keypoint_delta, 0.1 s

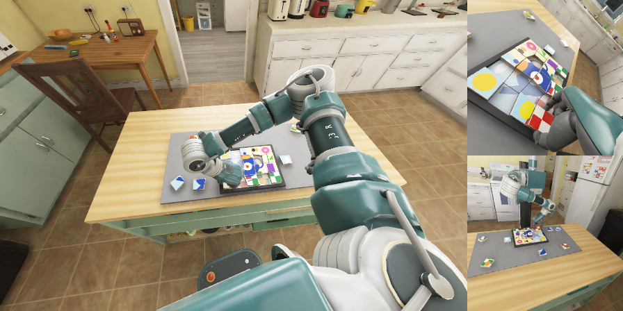R -18 541 269, -9 100 -2, 99 9 15, 26, tips 15 19 124, 15 75 125, 6 45 63, -10 42 56, -22 42 51. Base. Camera 577, 0 81 58, 100 0 0

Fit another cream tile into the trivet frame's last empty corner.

R500500500515501501486499497t500503499i501497500m500500500r500500500l500500500 B500500500
